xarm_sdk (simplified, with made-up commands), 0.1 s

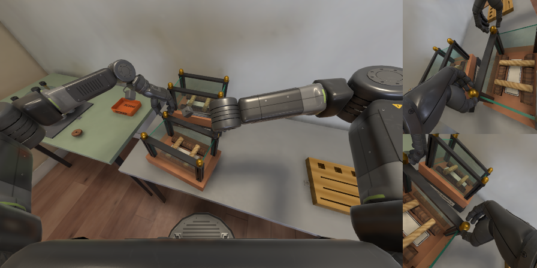R 418 -63 220, 0 0 -100, 98 -21 0, 26, tips 20 26 124, 22 67 125, 3 68 125, -13 63 121, -28 65 109. L 534 161 219, 0 0 -100, -29 96 0, 26, tips 15 -26 124, 21 -70 125, 3 -63 125, -12 -63 122, -28 -64 109. Base. Head 0 51. Camera 70 1 651, 62 0 -79, 0 -100 0
right.set_servo_cartesian([418.2, -63.4, 220.5, -179.9, 0.1, 78.0])
right.set_gripper_position(233)
right.move_thumb(19.6, 26.2, 123.9)
right.move_index(21.9, 67.2, 125.5)
right.move_middle(3.4, 67.8, 125.2)
right.move_ring(-13.0, 63.3, 121.2)
right.move_little(-27.6, 65.3, 109.4)
left.set_servo_cartesian([534.0, 161.3, 218.7, 179.7, -0.2, -162.9])
left.set_gripper_position(231)
left.move_thumb(15.1, -25.6, 123.9)
left.move_index(20.6, -70.0, 125.5)
left.move_middle(3.3, -63.5, 124.9)
left.move_ring(-12.1, -62.8, 121.5)
left.move_little(-27.9, -63.7, 109.0)
base.move(0.0, 0.0, 0.0)
head.move(-0.1, 51.5)

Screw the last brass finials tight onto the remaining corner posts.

right.set_servo_cartesian([418.2, -62.8, 222.5, -179.8, 0.2, 78.1])
right.set_gripper_position(418)
right.move_thumb(15.6, 15.2, 123.9)
right.move_index(20.9, 77.2, 125.5)
right.move_middle(3.4, 76.8, 125.4)
right.move_ring(-13.0, 75.3, 121.2)
right.move_little(-27.6, 77.3, 109.4)
left.set_servo_cartesian([534.0, 162.3, 220.6, 179.7, -0.2, -162.8])
left.set_gripper_position(428)
left.move_thumb(15.4, -14.4, 123.8)
left.move_index(20.6, -78.0, 125.5)
left.move_middle(4.3, -79.5, 124.9)
left.move_ring(-12.1, -73.7, 121.6)
left.move_little(-27.9, -76.7, 110.0)
base.move(0.2, 0.1, 0.0)
head.move(0.0, 51.4)
